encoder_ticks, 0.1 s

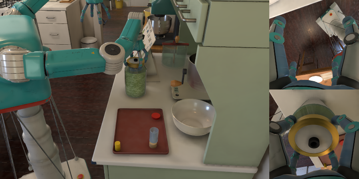R joints 82 27 -51 66 76 -106 143, 551 -115 1045, -1 0 -100, -4 -100 0, 89, tips 0 -52 123, 51 0 123, 0 51 123, -52 0 123. L joints 119 45 -79 87 -58 98 -21, 420 91 1231, 0 0 -100, 0 -100 0, 126, tips 0 73 123, 73 0 123, 0 -73 123, -73 0 123. Torso joints 473. Base. Camera 116 -1025 1530, 36 76 -54, 91 -42 0
2981,2354,1466,2794,2918,840,3677,89,0,-52,123,51,0,123,0,51,123,-52,0,123,3400,2560,1152,3033,1389,3167,1810,126,0,73,123,73,0,123,0,-73,123,-73,0,123,473,0,0,2048

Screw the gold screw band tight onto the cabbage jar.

2991,2363,1441,2795,2941,856,3685,96,0,-56,123,55,0,123,0,55,123,-56,0,123,3397,2560,1151,3037,1388,3163,1811,126,0,73,123,73,0,123,0,-73,123,-73,0,123,475,0,0,2048
